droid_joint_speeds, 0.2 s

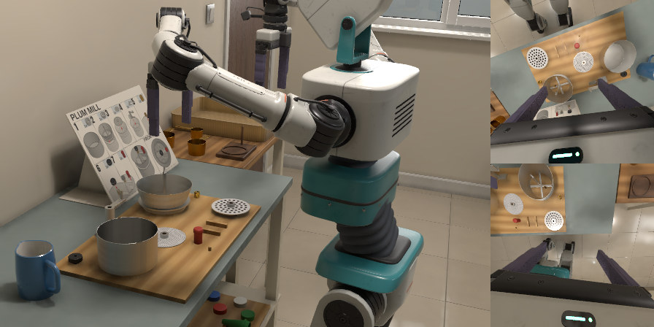R joints 134 38 -97 109 129 -98 72, 346 -141 356, 0 0 -100, 0 -100 0, 128. L joints 117 32 -98 88 -67 98 -124, 478 153 295, 0 0 -100, 0 100 0, 128. Torso joints 380. Base. Camera -383 1357 738, 44 -83 -34, -87 -49 5

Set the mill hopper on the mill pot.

[-0.01, 0.01, -0.01, -0.01, -0.01, 0.00, -0.02, 0.00, -0.08, -0.17, -0.04, -0.18, -0.05, -0.08, 0.14, 0.20, 0.000, 0.000, 0.000, 0.00]
